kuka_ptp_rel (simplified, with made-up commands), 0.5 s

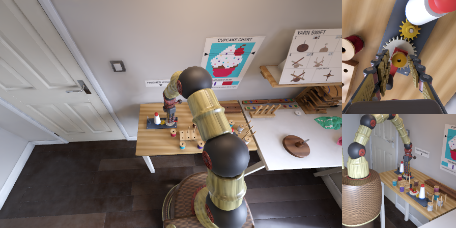R joints -11 32 33 80 0 34 -100, 632 122 75, 0 0 -100, 93 36 0, 37. Torso joints 297. Base. Camera 51 185 977, 57 -7 -82, -12 -99 0

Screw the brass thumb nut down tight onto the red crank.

PTP_REL {A1 0.03, A2 -0.10, A3 0.17, A4 -0.09, A5 0.17, A6 -0.07, A7 -57.21}
GRIP(17.9)
